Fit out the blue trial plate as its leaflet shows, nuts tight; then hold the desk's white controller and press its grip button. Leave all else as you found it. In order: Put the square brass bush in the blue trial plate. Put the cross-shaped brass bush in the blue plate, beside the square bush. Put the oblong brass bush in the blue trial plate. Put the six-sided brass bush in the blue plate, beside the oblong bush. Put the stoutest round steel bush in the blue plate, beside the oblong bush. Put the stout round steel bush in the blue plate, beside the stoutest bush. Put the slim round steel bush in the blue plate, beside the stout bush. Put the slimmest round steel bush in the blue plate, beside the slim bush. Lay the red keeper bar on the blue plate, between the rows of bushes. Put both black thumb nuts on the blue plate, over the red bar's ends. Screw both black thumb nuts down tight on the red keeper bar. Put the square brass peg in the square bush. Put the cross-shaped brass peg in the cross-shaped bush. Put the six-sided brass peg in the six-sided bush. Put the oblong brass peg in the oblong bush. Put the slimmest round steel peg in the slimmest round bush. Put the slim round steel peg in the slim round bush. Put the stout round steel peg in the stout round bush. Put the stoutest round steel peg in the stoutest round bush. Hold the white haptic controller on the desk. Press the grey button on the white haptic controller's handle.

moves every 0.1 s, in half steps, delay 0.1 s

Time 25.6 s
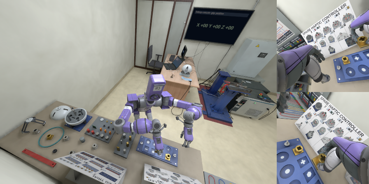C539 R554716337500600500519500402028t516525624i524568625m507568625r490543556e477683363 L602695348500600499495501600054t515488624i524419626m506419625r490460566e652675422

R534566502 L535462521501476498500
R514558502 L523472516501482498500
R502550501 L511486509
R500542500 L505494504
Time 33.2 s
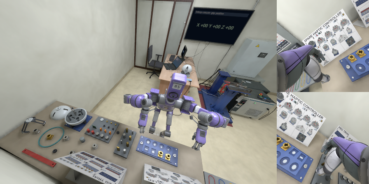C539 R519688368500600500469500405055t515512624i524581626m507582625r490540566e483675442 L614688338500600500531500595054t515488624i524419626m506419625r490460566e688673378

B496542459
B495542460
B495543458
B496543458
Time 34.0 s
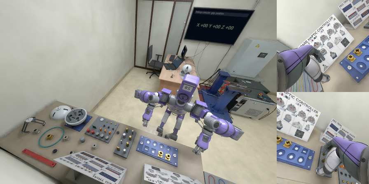C539 R529688382500600500448500415055t515512624i524581626m507582625r490540566e512675462 L615688330500600500552500585054t515488624i524419626m506419625r490460566e695673352

B495544456
B496543457
B496544457
B496545457
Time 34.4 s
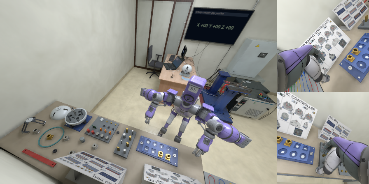C539 R535688388500600500437500422055t515512624i524581626m507582625r490540566e529675471 L613688326500600500563500578054t515488624i524419626m506419625r490460566e697673338

B496544458
B495544456
B495543457
B495543457
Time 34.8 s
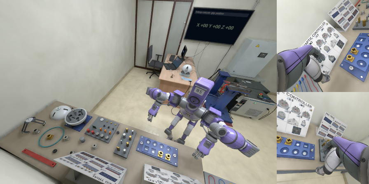C539 R543688394500600500427500431055t515512624i524581626m507582625r490540566e546675476 L612688322500600500573500569054t515488624i524419626m506419625r490460566e696673324

B496544458
B496544458
B496544458
B496542458
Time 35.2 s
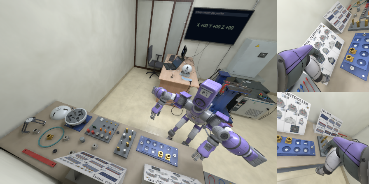C539 R550688398500600500420500440055t515512624i524581626m507582625r490540566e563675479 L611688319500600500579500561054t515488624i524419626m506419625r490460566e694673310

B496541459
B496540460
B495540460
B496539462
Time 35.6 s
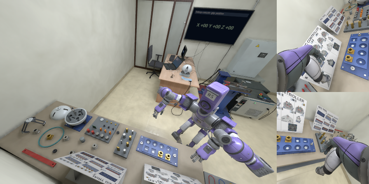C539 R558688401500600500414500449055t515512624i524581626m507582625r490540566e580675481 L609688316500600500586500551054t515488624i524419626m506419625r490460566e691673298

B496538463
B496539462
B496537464
B496536465
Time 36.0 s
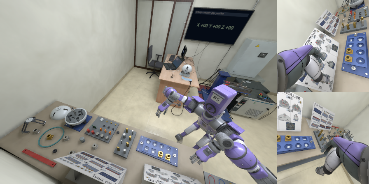C539 R565688403500600500409500459055t515512624i524581626m507582625r490540566e596675480 L607688313500600500591500542054t515488624i524419626m506419625r490460566e686673286

B496536465
B496535465
B496533468
B496532469
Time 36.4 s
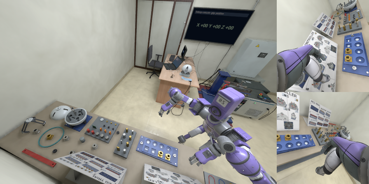C539 R572688405500600500405500468055t515512624i524581626m507582625r490540566e610675478 L605688311500600500595500533054t515488624i524419626m506419625r490460566e681673276

B497531469
B497530470
B497529471
B497528473
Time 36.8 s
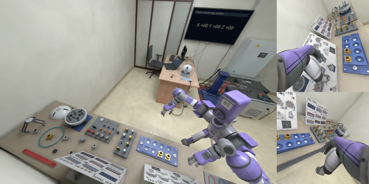C539 R578688406500600500403500476055t515512624i524581626m507582625r490540566e622675475 L602688309500600500597500524054t515488624i524419626m506419625r490460566e676673268

B497527474
B497525475
B497524476
B497523478
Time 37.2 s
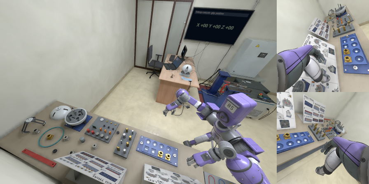C539 R583688406500600500401500483055t515512624i524581626m507582625r490540566e632675472 L601688308500600500598500517054t515488624i524419626m506419625r490460566e671673262

B497521480
B498519481
B498518482
B498517483
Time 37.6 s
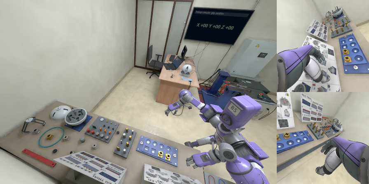C539 R587688406500600500401500489055t515512624i524581626m507582625r490540566e640675469 L599688307500600500599500512054t515488624i524419626m506419625r490460566e667673257

B498515485
B498514486
B498512488
B498511490
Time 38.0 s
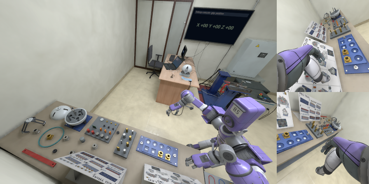C539 R590688406500600500400500492055t515512624i524581626m507582625r490540566e645675467 L598688306500600500600500508054t515488624i524419626m506419625r490460566e664673254

B499509491
B499507493
B499506494
B499505496
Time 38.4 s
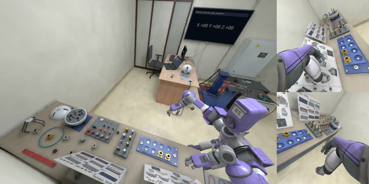C539 R591688405500600500400500495055t515512624i524581626m507582625r490540566e648675465 L597688306500600500600500506054t515488624i524419626m506419625r490460566e662673252

B500503497
hold
hold
hold
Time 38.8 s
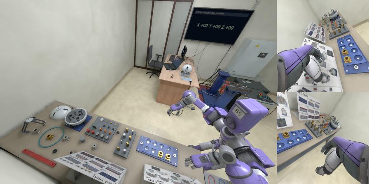C539 R592688405500600500400500495055t515512624i524581626m507582625r490540566e648675465 L597688306500600500600500505054t515488624i524419626m506419625r490460566e661673251

hold
L515498489504494501500t500497500i499502500m500502500
L530496476509488505500m500501500
L552492460515480507500t500490499i499505499m500505499r500500498
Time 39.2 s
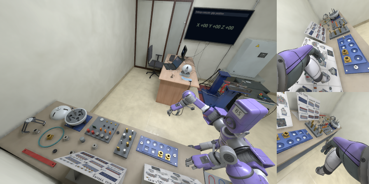C539 R592688405500600500400500495055t515512624i524581626m507582625r490540566e648675465 L600688304498600503600501509051t515486624i524420626m506420625r490460566e664674249

L565490450519476508500t500499500i500501500m500501500r500501500
L572490445521474509500t500492499i500505499m500505499r500500499
L575490440522472511500t500503500i501500500m500500501r500500501
L577488442524470509500
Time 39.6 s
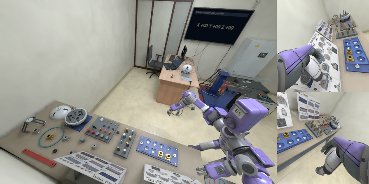C539 R592688405500600500400500495055t515512624i524581626m507582625r490540566e649675465 L613686293489598516596506527040t515480624i523424625m506424625r490460565e681679240

L578488440524470509500t500504501
L576490443522472508500i500499500
L575492440522472508500
L572502432522474508500
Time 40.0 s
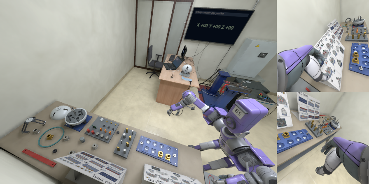C539 R592688405500600500400500495055t515512624i524581626m507582625r490540566e649675465 L629683282478593528588506548046t515484625i524423625m506423626r490460566e702686235

L566516420518476507500
L549536413512484505500
L524550411
L499566416502498501500
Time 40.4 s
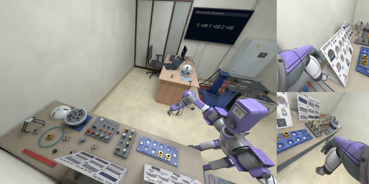C539 R592688405500600500400500495055t515512624i524581626m507582625r490540566e649675465 L639689265471589534581505558046t515484625i524423625m506423626r490460566e726695237

Re500500500 L479574422499498502500e553526518
Re500500500 L460580436497496503500e525516510
L444580448e506504499
L438580456496498505500e491496495
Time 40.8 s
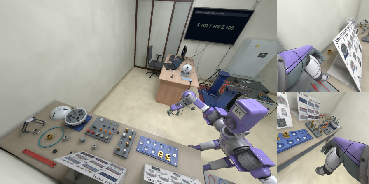C539 R592688405500600500400500495055t515512624i524581626m507582625r490540566e649675465 L631705251469589533580506559046t515484625i524423625m506423626r490460566e733699240

Re498500499 L434580458496498505500e481496492
L434578458496496505500
L432580457496496505500
L431576461496496505500
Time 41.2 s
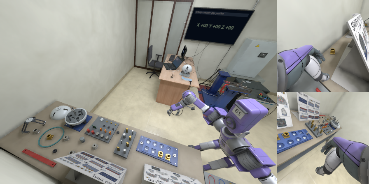C539 R592688405500600500400500495055t515512624i524581626m507582625r490540566e648675465 L618721242466589531579509561046t515484625i524423625m506423626r490460566e728697238

L424570466496498505500
L417552478
L414532491497498503500
L417516504
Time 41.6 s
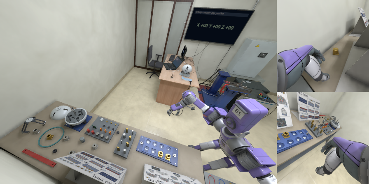C539 R592688405500600500400500495055t515512624i524581626m507582625r490540566e648675465 L602732237464589529578511561046t515484625i524423625m506423626r490460566e715695235

L427504510
L437500510
L450498508
L471498507
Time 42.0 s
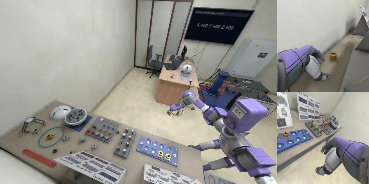C539 R592688405500600500400500495055t515512624i524581626m507582625r490540566e648675465 L590733238464589529578512562046t515484625i524423625m506423626r490460566e702693235

L489498504
hold
hold
L482500503
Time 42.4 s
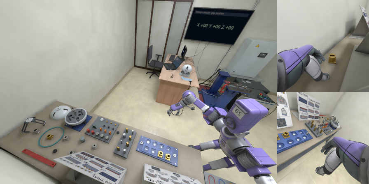C539 R592688405500600500400500495055t515512624i524581626m507582625r490540566e648675465 L588733238463589528578512562046t515484625i524423625m506423626r490460566e701693235

L463500503
L446500505498500499500
L442500504e442488507
L441500506497500500500e439486511
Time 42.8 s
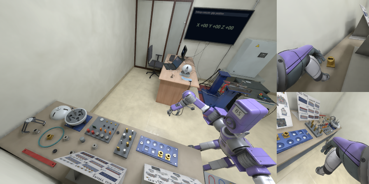C539 R592688405500600500400500495055t515512624i524581626m507582625r490540566e648675465 L579733239464589528578512562046t515484625i524423625m506423626r490460566e691692236

L441498506497500500500
L445508507
L448514506497498500500
L465524502497498500500
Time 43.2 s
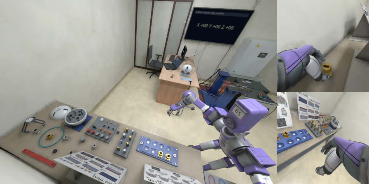C539 R592688405500600500400500495055t515512624i524581626m507582625r490540566e648675465 L567734241464589527578513562046t515484625i524423625m506423626r490460566e679691239

L482530500
L494534498
L497528500
L497520500
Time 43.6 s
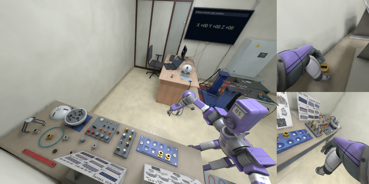C539 R592688405500600500400500495055t515512624i524581626m507582625r490540566e648675465 L565741240464590526578513562046t515484625i524423625m506423626r490460566e676692240

hold
hold
Lt500497500i500502501m500503500
Lt500491500i500508501m500509500
Lt500487500i500512500m500513500
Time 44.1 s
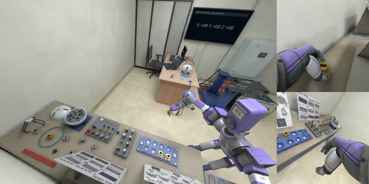C539 R592688405500600500400500495055t515512624i524581626m507582625r490540566e648675465 L565742241464590526577513562044t515482625i524423626m506424626r490460566e676692240

Lt500497499i500502499m500502499
Lt500491498i499504499m500504498r500500498
Lt501483495i499506498m499507496r500500497
Lt502478494i499510498m499510497
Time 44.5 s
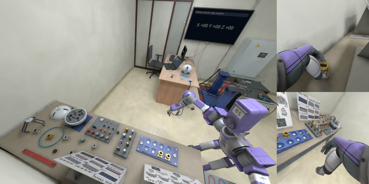C539 R592688405500600500400500495055t515512624i524581626m507582625r490540566e648675465 L565742241464590526577513562031t515476624i524430625m506430625r490460565e676693240

Lr500500497
Li499510498m500511497r500500497
hold
Lr500500497
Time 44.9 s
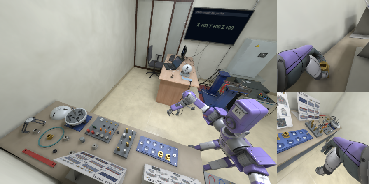C539 R592688405500600500400500495055t515512624i524581626m507582625r490540566e648675465 L565742240464590526577513562029t515475624i524431625m506431625r490460561e676693240

L503496500t501480494
L510480500
L520464501r500499497
L537458499
